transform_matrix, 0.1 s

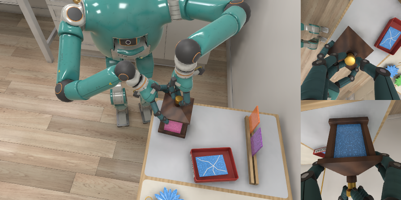R 534 102 905, 28 65 -70, -92 40 1, 110, tips 0 -66 145, 12 60 146, -12 63 147. L 550 130 974, 1 0 -100, 97 26 1, 19, tips 0 19 145, 12 -18 146, -12 -17 146. Base. Camera 1018 -67 1691, -55 11 -83, 17 98 1
right matrix: -0.291 -0.915 0.279 0.534 -0.642 0.403 0.652 0.102 -0.709 0.011 -0.705 0.905; gripper: 0.110; thumb: 0.000 -0.066 0.145; index: 0.012 0.060 0.146; middle: -0.012 0.063 0.147
left matrix: -0.258 0.966 0.011 0.550 0.966 0.258 0.002 0.130 -0.001 0.012 -1.000 0.974; gripper: 0.019; thumb: 0.000 0.019 0.145; index: 0.012 -0.018 0.146; middle: -0.012 -0.017 0.146
base: 0.000 0.000 0.000

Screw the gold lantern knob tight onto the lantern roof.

right matrix: -0.291 -0.915 0.279 0.534 -0.642 0.403 0.653 0.102 -0.710 0.011 -0.704 0.905; gripper: 0.095; thumb: 0.000 -0.032 0.147; index: 0.012 0.037 0.149; middle: -0.012 0.035 0.149
left matrix: 0.254 0.967 0.005 0.549 0.967 -0.254 0.003 0.130 0.004 0.004 -1.000 0.973; gripper: 0.004; thumb: 0.000 0.012 0.143; index: 0.012 -0.013 0.144; middle: -0.012 -0.012 0.145
